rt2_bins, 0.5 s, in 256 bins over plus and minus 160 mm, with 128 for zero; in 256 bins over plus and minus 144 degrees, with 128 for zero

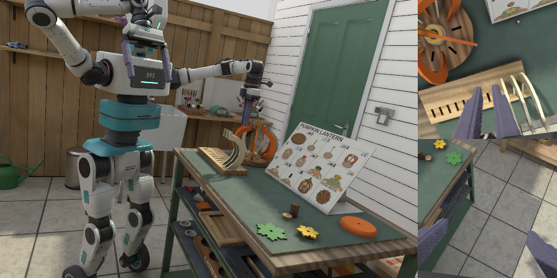R 442 -252 401, 49 -9 -87, -17 -99 0, 128. L 511 288 234, 1 2 -100, 78 -62 -1, 16. Base. Camera 1191 -903 459, -57 78 -24, 77 61 16

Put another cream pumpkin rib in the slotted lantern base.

0 128 128 128 128 128 128 0 118 65 116 128 128 135 223 128 128 128
